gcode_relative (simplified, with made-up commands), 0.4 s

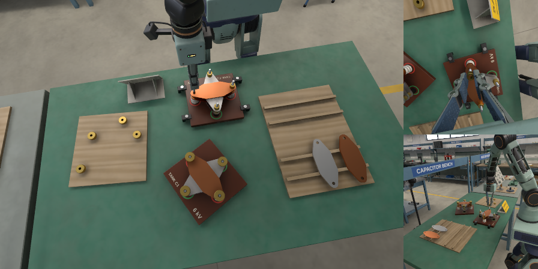R 361 -195 137, 0 1 -100, -100 1 0, 16. Base. Camera 696 -217 602, -33 3 -94, 17 98 -3

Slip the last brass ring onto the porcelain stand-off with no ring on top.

G91 G1 X0.9 Y-1.0 Z-13.2 A0.0 B0.0 C0.0 S0.3
